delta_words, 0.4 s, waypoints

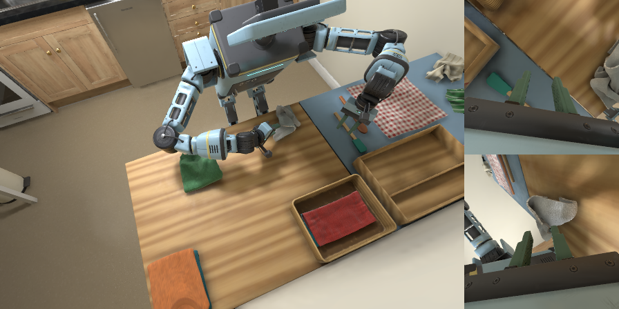R 150 822 562, 65 47 60, -42 88 -22, 32. L 423 763 514, -19 97 -16, -79 -6 61, 37. Base. Camera 1704, -4 88 47, 100 5 0

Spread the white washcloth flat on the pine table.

R right 14 down 13 away 17 tipaway 0 L right 0 B500500500
